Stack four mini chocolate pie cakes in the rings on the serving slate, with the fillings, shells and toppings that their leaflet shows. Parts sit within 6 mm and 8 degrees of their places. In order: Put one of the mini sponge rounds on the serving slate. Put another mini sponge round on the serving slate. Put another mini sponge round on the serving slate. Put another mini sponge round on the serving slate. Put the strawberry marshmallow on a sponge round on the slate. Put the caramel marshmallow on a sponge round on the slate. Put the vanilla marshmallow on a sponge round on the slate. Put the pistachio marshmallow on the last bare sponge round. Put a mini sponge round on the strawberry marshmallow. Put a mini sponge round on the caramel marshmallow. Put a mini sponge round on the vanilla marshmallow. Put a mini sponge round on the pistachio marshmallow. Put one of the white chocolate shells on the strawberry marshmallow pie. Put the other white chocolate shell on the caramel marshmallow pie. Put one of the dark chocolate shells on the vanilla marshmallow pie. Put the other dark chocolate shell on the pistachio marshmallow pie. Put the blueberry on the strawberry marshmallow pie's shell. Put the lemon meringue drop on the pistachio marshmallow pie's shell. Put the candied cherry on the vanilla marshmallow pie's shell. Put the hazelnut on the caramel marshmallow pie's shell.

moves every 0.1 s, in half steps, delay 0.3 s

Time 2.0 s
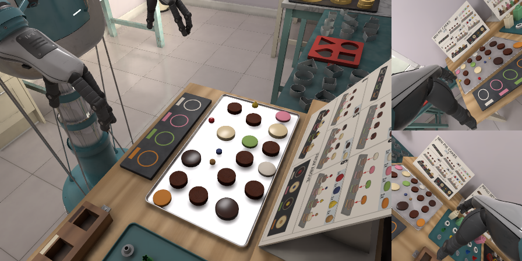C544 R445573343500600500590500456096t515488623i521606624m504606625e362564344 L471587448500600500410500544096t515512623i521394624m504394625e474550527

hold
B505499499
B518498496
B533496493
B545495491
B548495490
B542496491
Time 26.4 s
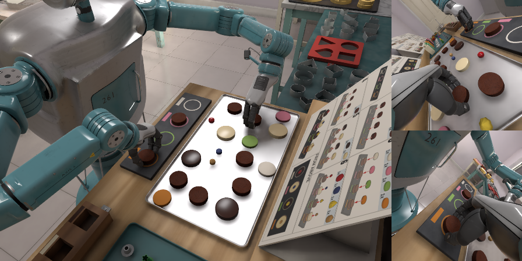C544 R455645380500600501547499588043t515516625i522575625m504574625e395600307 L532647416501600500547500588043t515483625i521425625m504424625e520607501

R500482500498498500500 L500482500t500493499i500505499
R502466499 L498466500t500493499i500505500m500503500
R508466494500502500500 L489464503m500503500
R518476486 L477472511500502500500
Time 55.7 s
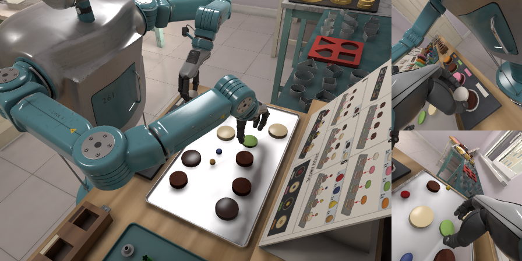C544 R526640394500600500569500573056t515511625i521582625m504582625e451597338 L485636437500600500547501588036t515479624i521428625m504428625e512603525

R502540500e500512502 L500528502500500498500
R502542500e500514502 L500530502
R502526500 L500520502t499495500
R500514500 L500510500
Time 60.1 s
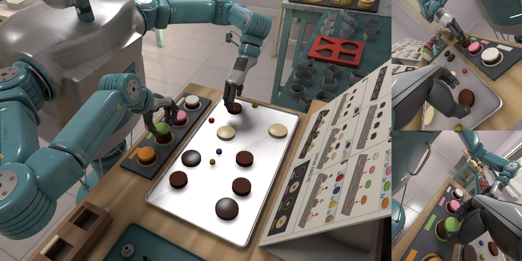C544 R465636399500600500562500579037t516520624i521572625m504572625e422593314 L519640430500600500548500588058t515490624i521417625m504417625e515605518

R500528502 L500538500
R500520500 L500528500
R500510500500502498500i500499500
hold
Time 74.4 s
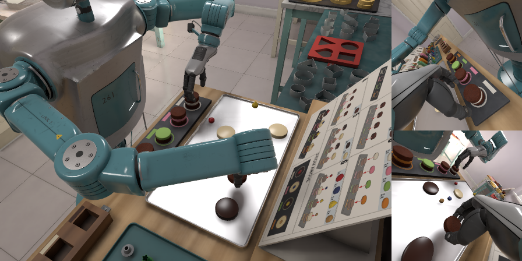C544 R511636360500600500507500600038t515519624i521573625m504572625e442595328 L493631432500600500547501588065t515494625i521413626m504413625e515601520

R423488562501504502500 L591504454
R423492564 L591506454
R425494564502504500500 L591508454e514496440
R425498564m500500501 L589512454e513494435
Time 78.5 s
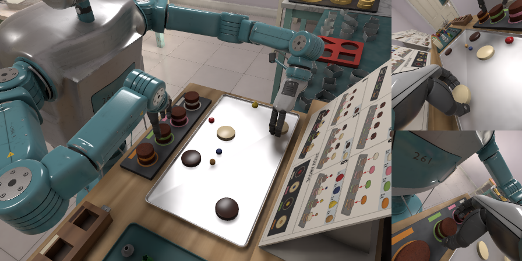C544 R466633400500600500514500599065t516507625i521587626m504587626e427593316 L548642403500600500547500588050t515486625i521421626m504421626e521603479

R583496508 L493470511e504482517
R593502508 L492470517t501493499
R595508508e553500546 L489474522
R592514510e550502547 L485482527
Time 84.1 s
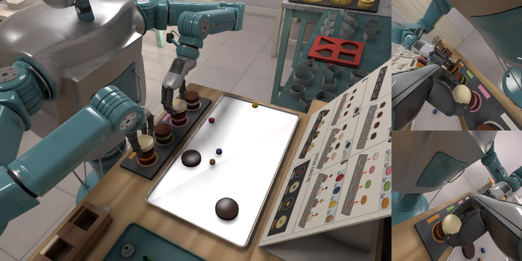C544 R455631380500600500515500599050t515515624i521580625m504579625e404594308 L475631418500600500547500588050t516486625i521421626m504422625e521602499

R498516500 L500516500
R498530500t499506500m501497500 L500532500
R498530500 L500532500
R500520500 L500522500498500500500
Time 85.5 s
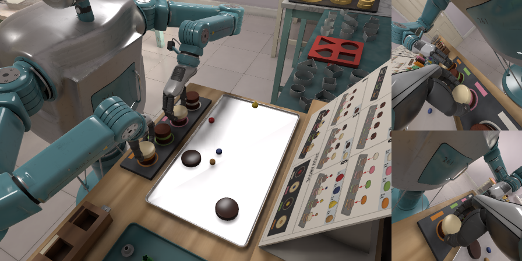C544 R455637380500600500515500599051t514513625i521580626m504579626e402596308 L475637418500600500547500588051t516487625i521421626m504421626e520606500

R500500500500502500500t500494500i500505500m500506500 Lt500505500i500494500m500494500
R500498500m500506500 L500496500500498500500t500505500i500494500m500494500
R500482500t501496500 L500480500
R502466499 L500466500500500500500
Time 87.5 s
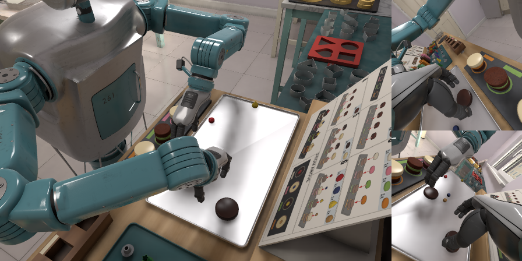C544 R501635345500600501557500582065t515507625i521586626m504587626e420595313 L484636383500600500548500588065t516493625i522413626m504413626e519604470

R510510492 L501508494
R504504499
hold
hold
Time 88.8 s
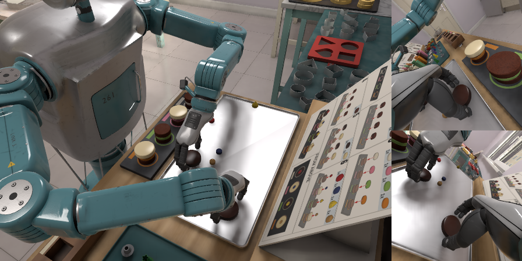C544 R506647341500600500562500578065t515507625i521586626m504587625e423600315 L485647380500600500548500588065t516493625i522413626m504413625e518610468

R500500498500498500500t500511500i500490500m500489500 L500502500502498500500t499489500i500510500m500511500
Rt500503500i500499500m500499500 Lt500497500i500501500m500501500
Rt500507499i500497499m500498499 Lt500493500i499503500m500502500
Ri500497499m500499499 Lt501493499i499503499m500501499
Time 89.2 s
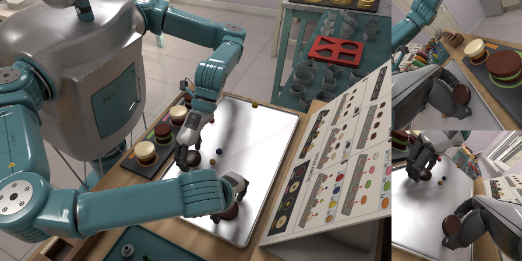C544 R506647341500600500562500579056t515511625i521582626m504582625e423600315 L485647380500600500547500588057t515490625i521418626m504418625e518610468

hold
R500500500500498500500t500505500i500495500m500497500 L500502500500498500500i500504500m500503500
R500496500t500506500 L500498500t500494499i500504500m500503500
R500482500 L500482500
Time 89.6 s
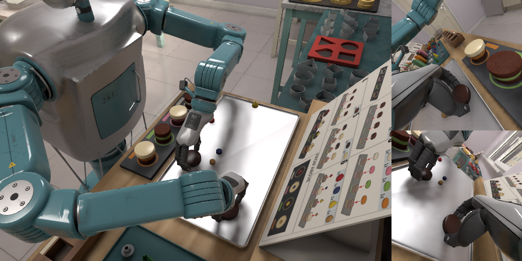C544 R506647341500600500562500579051t515515624i522580625m504581625e423600315 L485647380500600500547500588051t515486624i521420625m504420625e518610468

R500466502 L500466502t500493500i500504500
R494460507500502500500 L499462506500502500500
R488464516500504500500 L499466512
R478464530e482478489 L500468525500502500500
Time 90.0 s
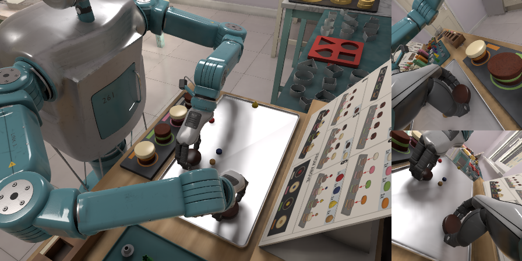C544 R506644341500600500561500579050t515515624i522580625m504580625e423599315 L485644380500600500546500589050t515486624i521420625m504420625e518608468

R468464546e477476486 L501464539
R454466563e472480487 L500464560
R445472575e470486487 L499470572
R439476582e474486490 L497474580
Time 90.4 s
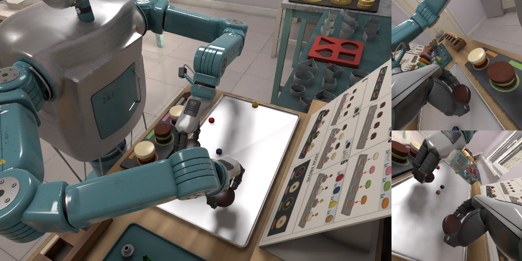C544 R502636347501600499562500578050t515515624i522580625m504580625e420595313 L485636385500600500547500588050t515485625i521420626m504420625e520605472

R439484584e478488490 L499484582
R439488584e485488494 L501486582
R438492586e494490499 L498492584
R439494584t501507499i499496500e500490500 L498494584
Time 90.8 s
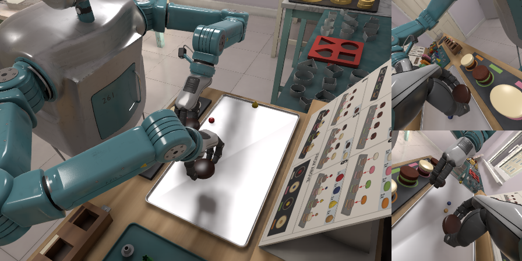C544 R490631363501600499562500578050t515515624i522580625m504580625e414591311 L485631401500600499547501588050t515485625i521420626m504420625e522603486

R439498584e507490504 L498498584
R439502584e515492506 L500502584
R441502583e526494510 L501502582
R448506572e528494511 L499506572
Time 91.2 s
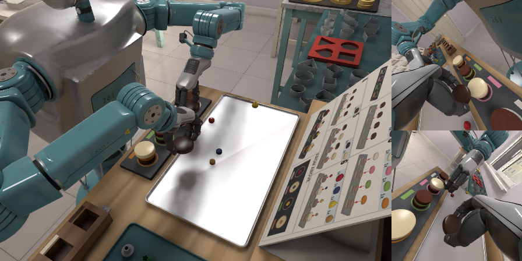C544 R478630381501600499562500578050t515515624i521580625m504580625e414589310 L485630419500600499547500588050t515485625i521420626m504420625e520602504

R459506558e528494511 L499506555
R472506539e522496510 L499506537
R482504522 L501504523
R491502510 L502502511
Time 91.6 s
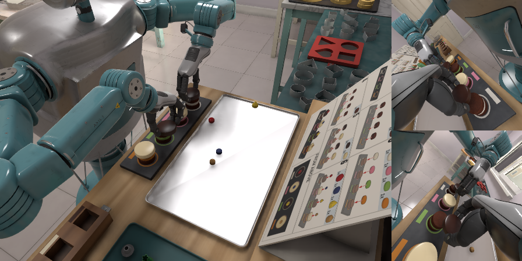C544 R467631396501600499562500578050t515515624i521580625m504580625e419588313 L485631434500600499547500588050t515485625i521420626m504420625e514601521

hold
R500500502
L500502500
hold
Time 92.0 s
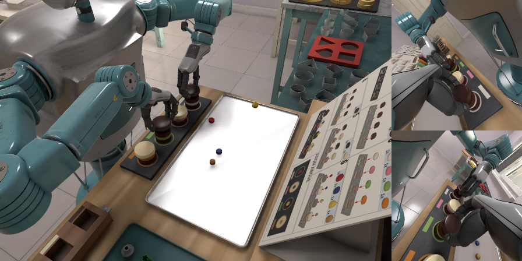C544 R465631399500600500562500578050t515515624i521580625m504580625e422587314 L485631437500600500547500588050t515485625i521420626m504420625e513601525

hold
hold
R499516498 L500516500
R499532498 L500530500
R499532498 L500532500
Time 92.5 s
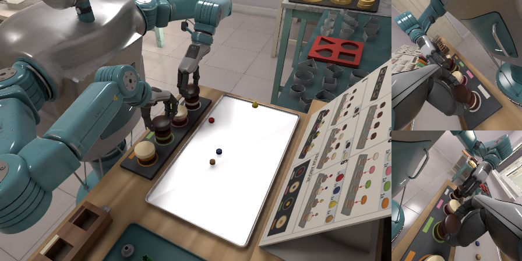C544 R465631399500600500562500578050t515515624i521580625m504580625e422588314 L485631437500600500547500588050t515485625i521420626m504420625e513601525

R498522500 L502522500
hold
hold
L500500500
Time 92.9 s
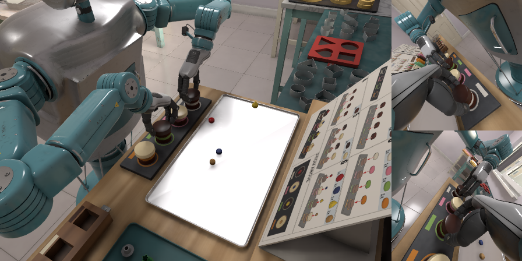C544 R465636399500600500562500578050t515515624i521580625m504580625e421591313 L485637437500600500547500588050t515485625i521420626m504420625e512603526

hold
Lt499494499
Rt500503500i500497500 Lt499497500i500502500m500501500
Rt500499500i500499500m500499500 Lt501500500i500500501m500501500
R502500500500498500500i500501500m500501500 Lt501501500i500499500m500499500
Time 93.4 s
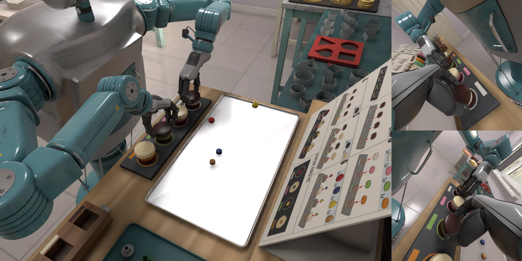C544 R464637399500600500562500578050t515515624i521580625m504580625e421591313 L485637437500600500547500588050t515485625i521420626m504420625e512603526

Rt500499500i500502500m500502500 Lt501501500i500498500m500498500
Rt500498500i500503500m500503500 Lt500502500i500497499m500497500
Rt500497500i500503500m500503500 L500500500500498500500t500503500i500497500m500497500
Rt500495500i500504500m500504500 Lt500505500i500496500m500496500
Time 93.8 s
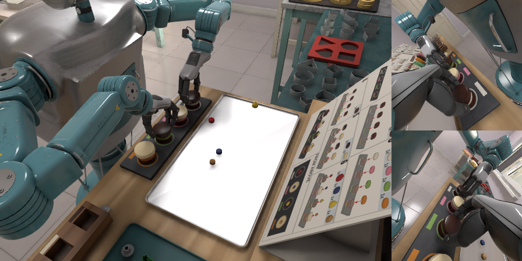C544 R465637399500600500562500579053t515513624i521581626m504581625e421591313 L485637437500600500547500588053t515487625i521419626m504419625e512603526

R498500500500498500500
R498490500 L500490500
R500470500 L500468500m500499500
R500458500 L500458500
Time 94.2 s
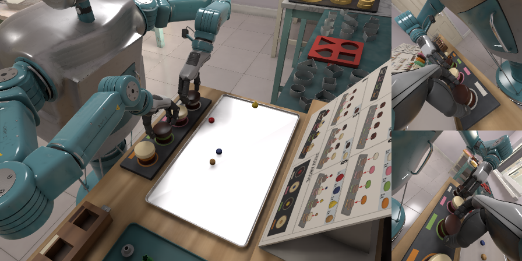C544 R464637399500600500561500579061t515509624i521585626m504585625e421592313 L485637437500600500546500589061t515491625i521415626m504415625e512603526

R500464500 L500464500
R500478500 L500480500e503484497
L500490500
hold
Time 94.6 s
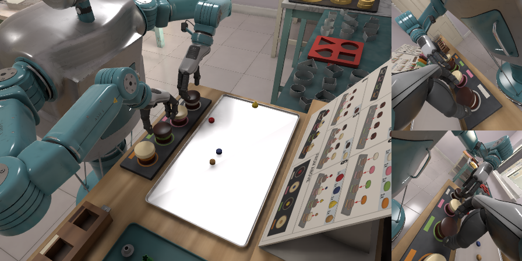C544 R464630399501600500561500579062t515508624i521586626m504586625e421588313 L485631437500600500546500589063t515492625i521414626m504414625e513600525

R500500500
hold
R502498499t500504500i500498500m500497500 L500500500500498500500t500498500i500501500m500503500
R514490495500502500500t500509500i500492500m500492500 L502494499500494500500t500492500i500507500m500508500
R529484491500506500500t500513500i500488500m500488500 L506486499500490500500t500489500i500511500m500512500
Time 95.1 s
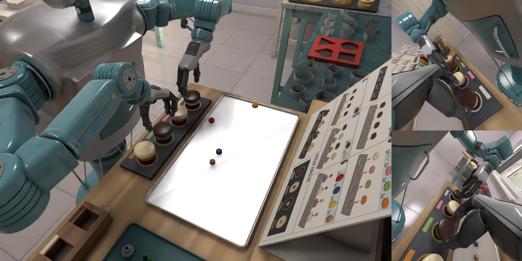C544 R464629399500600500561500579062t515508624i521586626m504586625e421587313 L485629437500600500546500589063t515492625i521414626m504414625e513599525

R551484484500512500500t500511500i500488500m500488500 L517478498500486500500t500489500i500511500m500512500
R570490476500516500500t500502500i500495500m500496500e515492508 L527476498500480500500t500490500i500512500m500507500
R590500468500516500500t500503500i500497500m500499500e522498511 L540478495500476500500t500496500i500506500m500505500
R603512465500516500500t500499500i500497500m500498500e529508515 L548484495500474500500t500497500i500505500m500503500
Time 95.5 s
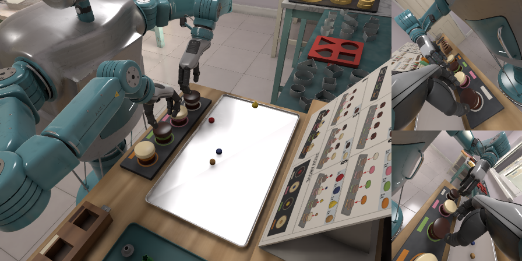C544 R470627397500600500564500577040t515520624i521575626m504574625e422586314 L487627437500600500540500591043t515482625i521424626m504426625e513598525

R605528464500518500500t500504500i500495500m500495500e533518518 L555492495500474500500m500501500
R599540466500518498500t500501500i500499500m500498500e533522518 L555500495500474500500t500495499i500505499m500502500
R581548472500518498500t500505499i500497499 L547504495500476500500t500499500i500501500m500501500
R559548479500516498500t500502500i500499500m500499500 L538508495500480498500t500498500i500499500
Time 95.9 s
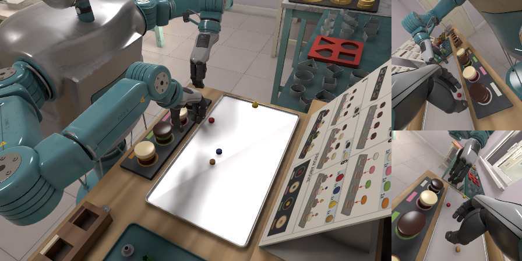C544 R490629390499600500573500568034t515521624i521570626m504571625e428587317 L496623436500600500523500597031t515477625i521431626m504431625e512596527

R536538488499510498500t500502500i500498500m500499500 L525506498500486498500
R518526494t500505499i500496499m500498499 L513506499500492500500
R509514498500502500500t500501500i500501500m500499500 L506504499
R504506499500502500500i500501500
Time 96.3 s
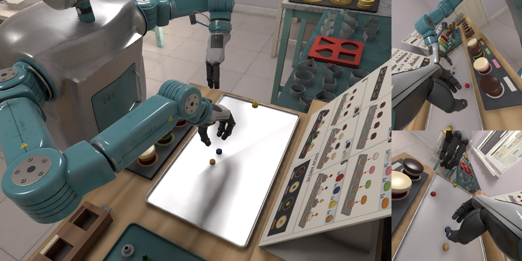C544 R503638385500600500580500561029t515524624i521568625m504570625e433592320 L504624435500600500509500600028t515475625i521432626m504432625e512596527

hold
hold
hold
R498520500
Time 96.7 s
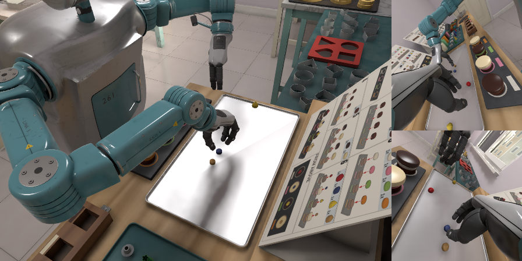C544 R504640385500600500580500560027t515526624i521568625m504569625e433593320 L505625435500600500508500600028t515474625i521432626m504432625e512597527

R500538500
R500540500
R500528500
R500514500 L500500500
hold
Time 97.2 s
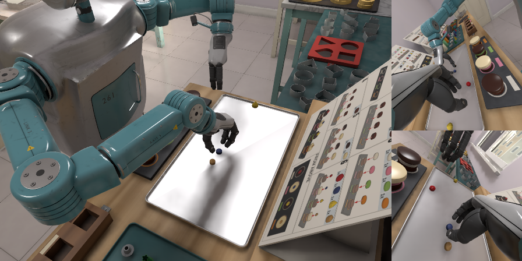C544 R504645385500600500580500560027t515526624i521568625m504569625e433596320 L505625434500600500508500600028t515474625i521432626m504432625e512597527

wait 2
Rt500502500i500498500m500498500
Rt500508500i500493500m500492500
R500500500500498500500t500504500i500496500m500497500
Rt500505499
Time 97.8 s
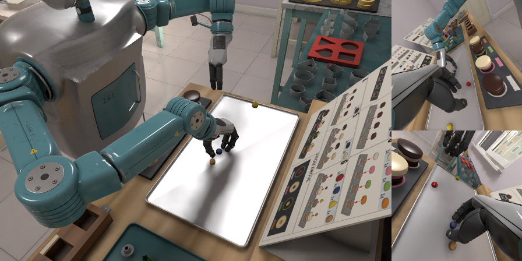C544 R504647385500600500580500560027t515526624i521568625m504568625e433597320 L505625434500600500508500600028t515474625i521432626m504432625e512597527

Rt501506498i500497499m500499499
hold
hold
R500500500500498500500t500501500i500499500
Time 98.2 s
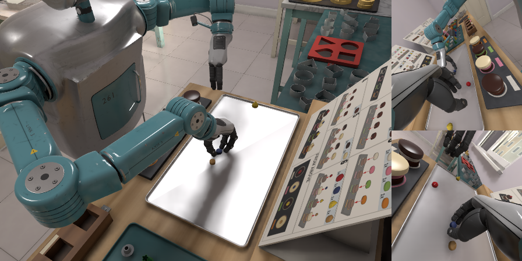C544 R504647385500600500580500560016t515532623i521563625m504564625e433597320 L505625434500600500508500600028t515474625i521432626m504432625e512597527

Rt499499501i499500500
R500498500
R500482500
R500464500t500501500i501499500 L502502500500498500500
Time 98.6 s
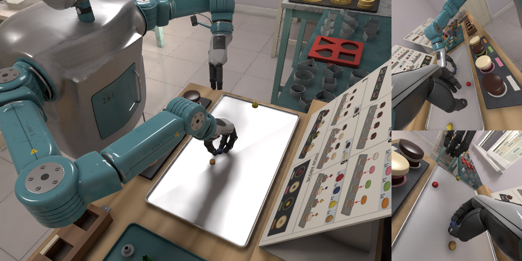C544 R504647385500600500579500561013t516534623i521561625m504563624e433597320 L505625434500600500508500600028t515474625i521432626m504432625e512597527

R498458501 L508506500500494500500
R494462507500498500500e499474498 L516512500500488500500
R484456517500494500500i500499500 L529518501500480500500
R475448529500490500500 L537522501500474500500
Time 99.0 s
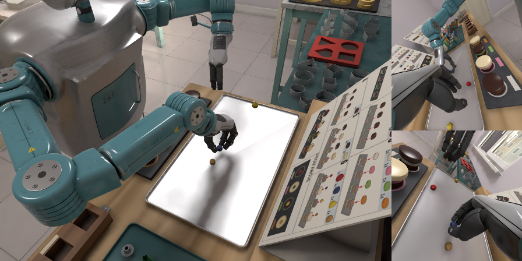C544 R504641385500600500579500561013t515534624i521561625m504563624e433594320 L506625434500600500506500600028t515474625i521432626m504432625e512597527

R460446546500488500500 L548526499500470500500
R447452559500486500500t500501500m500499501 L556528499500468498500
R439464567500486500500 L562528500500466498500
R436476571500486500500e515476514 L562526498498466500500
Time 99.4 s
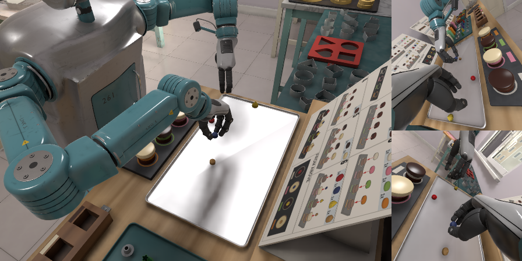C544 R499631391500600500575500566013t515534624i521561625m504563624e434588320 L513630434499600500489500599028t515474624i521432626m504432625e511598528

R433486574502486500500t500502500i500498500m500499500e520478519 L562526498498468500500
R435494573501486502500t500503499m500499499 L560524500500468498500
R444502563501488502500t500504499i500497499m500498499 L551522500500470498500
R455506551500490500500t501504499i500496499 L543516500500474498500
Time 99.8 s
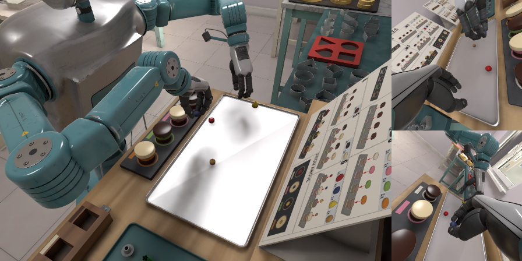C544 R486625406501600500568500573012t515534624i521561625m504562625e437584323 L526635434499600500466500594028t515474624i521432626m504432625e511600528

R469506534500492500500t501504499 L529512499500482500500
R481506520t501503499 L516508500500490500500
R491504510i499498499 L508504500
Rt500501500
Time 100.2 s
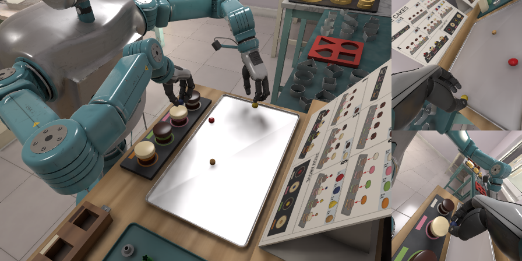C544 R476626417500600500563500578010t515535624i522560625m504560624e442583327 L535639434500600500449500586028t515474624i521432626m504432625e512602526

hold
hold
Ri500499500 L522506495
L539512493
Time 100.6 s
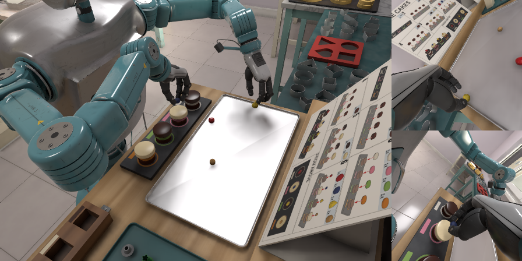C544 R475627418500600500562500578011t515534624i521560625m504560624e442583328 L536640434500600500448500585028t515474624i521432626m504432625e512602526

L530520493e504502491
L511526498
Rt500503499i500498499 L500520500
Ri500497499 L499514498
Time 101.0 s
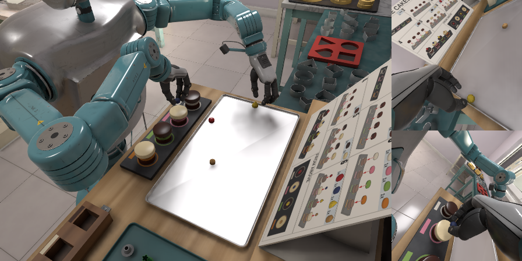C544 R475627418500600500562500578011t515534624i521560625m504560624e442583328 L541642433499600500448499585028t515474624i521432626m504432625e513603524

L498504491
L495500488
L493500488
L493500488
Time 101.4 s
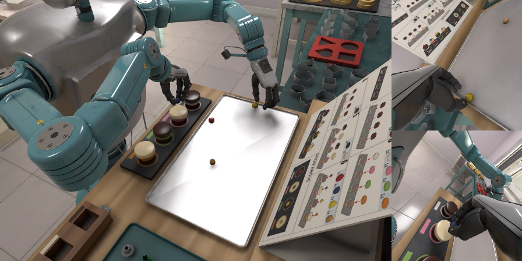C544 R475627418500600500562500578010t515535624i521560625m504560624e442583328 L541645432500600500448500585028t515474624i521432626m504432625e513604523

Ri500498500 L496496493
L499490498
L500480500
L498472501
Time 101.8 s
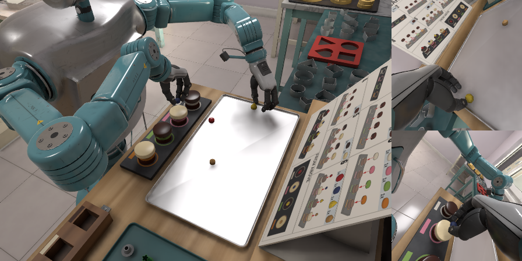C544 R475627418500600500562500578010t515535624i521560625m504560624e442583328 L540645430500600500448500585028t515474624i521432626m504432625e514604521

L482478506
L469488511
L475494510
L489498503
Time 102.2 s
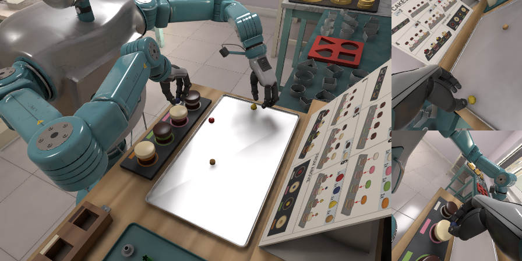C544 R475627418500600500562500578010t515535624i521560625m504560624e442583328 L539640430500600500448500585028t515474624i521432626m504432625e514603522

L498500501
hold
hold
hold
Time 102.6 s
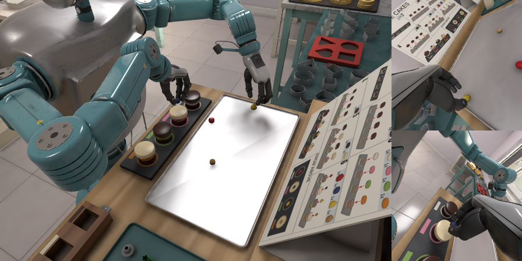C544 R475627418500600500562500578010t515535624i521560625m504560624e442583328 L535640431500600500448500585028t515474624i521432626m504432625e513602524

R496508499 L500522500
R494518501 L500540500
R496528499 L500542500
R498532500 L500528500
R500526500 L500514500
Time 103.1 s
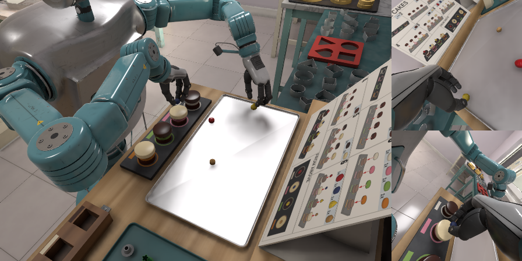C544 R475628418500600500562500578010t515535624i521560625m504560624e442584328 L535644432500600500448500585028t515474624i521432626m504432625e512604524

R500518500
L500504502
hold
Lt500501500
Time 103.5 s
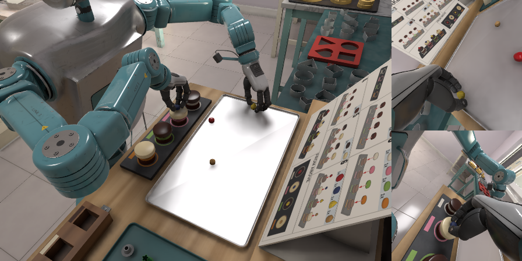C544 R474634418500600500562500578010t515535624i521560625m504560624e442587328 L535647431500600500448500585028t515474624i521432626m504432625e512605524

hold
hold
Lt499501500
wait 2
R500500500500498500500t501501500i500499500 L500502500500500500500t500495500i500506500m500505500
R500498500t500501500i500499500
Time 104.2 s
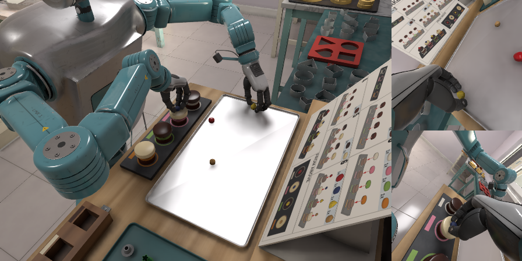C544 R474634418500600500562500578010t515535624i521560625m504560624e442588328 L535647431500600500448500585028t515475624i521432626m504432625e512605524

Rt500499500i500501500m500501500 Li500506500m500505500
Rt500498500i500502500m500502500 Lt500496500i500506500m500505500
R500500500500498500500t500497500i500503500m500503500 L500502502500502500500t500496500m500505500
Rt500497500i500503500m500504500 Lt500496500
Rt500494500i500506500m500506501 Lt500498500i500503499m500500499
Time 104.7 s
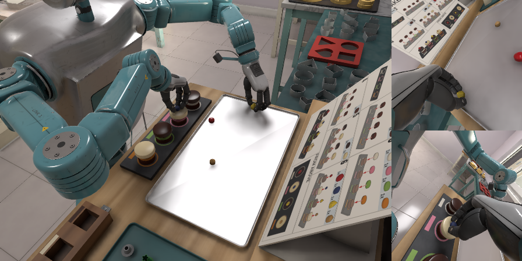C544 R474634418500600500562500579012t515534624i521561626m504561624e442587328 L535647431500600500448500585018t515470624i521438626m504437625e512605524

Rt500494500 L498502500t500495498i500506498m500500499
hold
R500498500500498500500 L500498500500502500500t501493498i500507498m500502500
R500482500m500501500 L500480500t501496499i499505499
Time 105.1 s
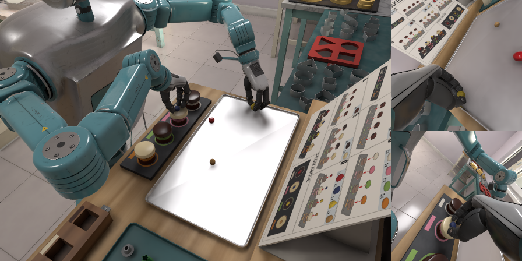C544 R474634418500600500561500579022t515529624i521566626m504566625e442587328 L535647432500600499448501586013t515468625i521440626m504440625e512605525

R500466500 L500462500i499504499m500501500
R501468494500502500500 L497460497500504500500
R502482484 L491468496500510500500
R505488472 L481470491502522500500t502495499i500505498e507480496
